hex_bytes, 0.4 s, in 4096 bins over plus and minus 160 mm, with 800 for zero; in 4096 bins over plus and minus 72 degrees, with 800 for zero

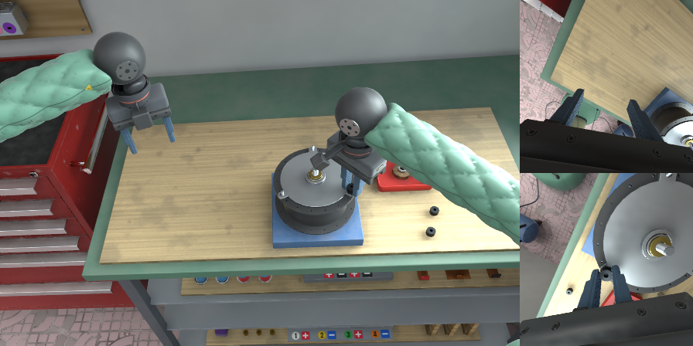R 128 775 585, 0 100 0, -68 0 74, 19. L -280 681 657, 0 100 0, 94 0 33, 70. Camera 930, -6 77 63, 100 8 0

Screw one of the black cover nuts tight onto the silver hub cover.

801801800800801D41FF38007FF8008008008005CC
